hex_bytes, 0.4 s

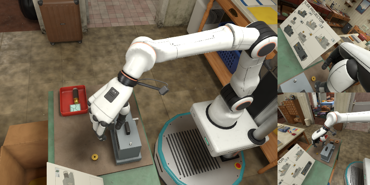R -22 682 358, -1 100 -7, -70 -6 -71, 26, tips 22 32 177, 22 98 178, 9 62 105, -14 57 94, -30 55 84. Base. Camera 893, 9 78 62, 99 -11 0

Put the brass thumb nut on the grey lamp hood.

74498986E7F67EA486D0F7F67CF8127F683A8127F47FF8167FA7FE8127FE80081A800800800
